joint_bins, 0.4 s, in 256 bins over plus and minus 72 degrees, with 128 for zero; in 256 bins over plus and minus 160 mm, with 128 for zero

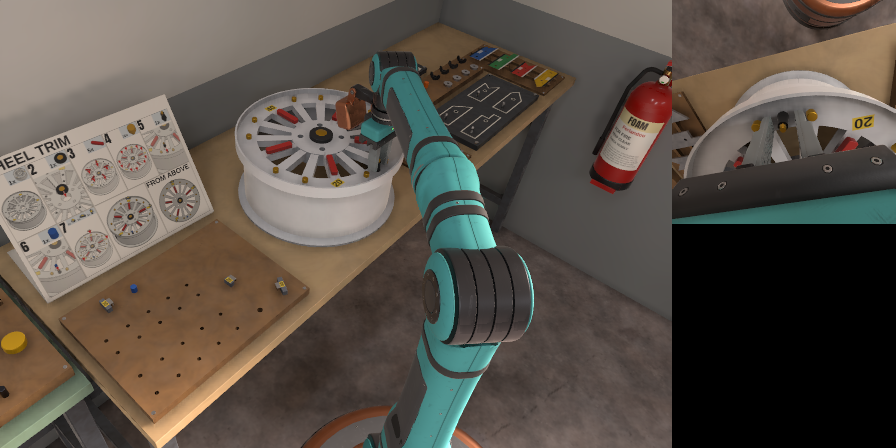R joints 37 -6 100 0 85 -43, 491 -323 175, 0 0 -100, -10 99 0, 28. Base. Camera -105 459 919, 48 -53 -70, -69 -72 8

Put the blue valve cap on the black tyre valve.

126 128 124 128 133 128 64 128 128 128
